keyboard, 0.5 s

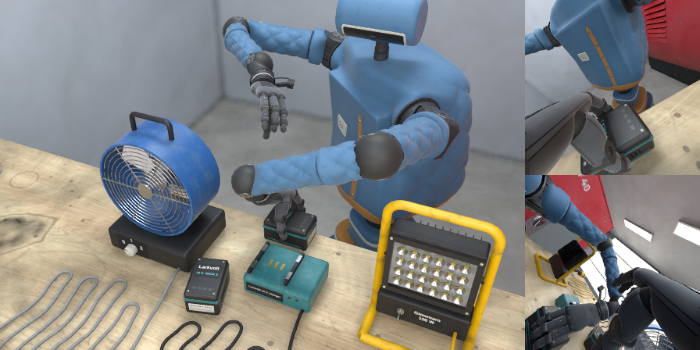R 3 707 1137, -7 73 -67, 26 -64 -72, 96, tips 17 -11 122, 29 104 124, 6 105 125, -18 105 121. L 43 898 1009, 18 98 -9, -44 0 -90, 72, tips 17 -3 124, 28 -92 125, 6 -92 125, -17 -91 121. Camera 943, -2 60 80, 100 3 0

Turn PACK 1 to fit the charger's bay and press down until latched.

L> r24 x17 thumb 1 -17 -5 index 0 11 -2 middle 0 8 -1 ring 0 3 0
